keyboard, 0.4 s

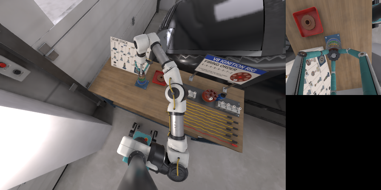R -11 706 490, 0 100 0, -89 0 -45, 36, tips 0 -24 199, 22 13 199, -21 12 199. Camera 926, 0 93 36, 100 0 0

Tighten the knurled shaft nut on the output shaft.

> e47 x15 thumb 0 -5 1 index 7 3 2 middle -7 4 3
